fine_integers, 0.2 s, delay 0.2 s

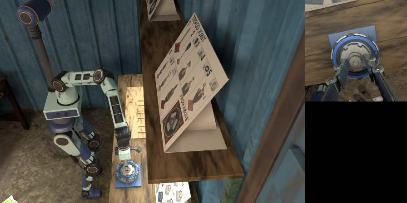R 381 -508 914, 0 0 -100, -2 -100 0, 39. Base. Camera 434 -1378 2135, 9 75 -65, 99 -14 -2
38102,-50837,91412,31410,-255,-76,3936,0,0,0

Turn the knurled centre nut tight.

38133,-50797,91413,31409,-243,-80,1726,-11,-2,0
